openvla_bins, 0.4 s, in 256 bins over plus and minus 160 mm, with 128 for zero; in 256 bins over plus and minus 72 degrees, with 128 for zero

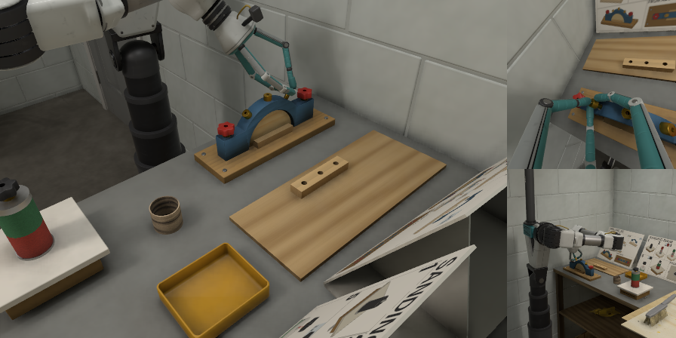R 81 -176 884, 71 61 35, -66 75 1, 10, tips 0 -7 196, 14 5 198, -11 3 198. Camera 517, -4 -79 -62

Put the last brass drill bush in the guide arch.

128 129 128 128 128 128 0 128 128 128 128 128 128 128 128 128
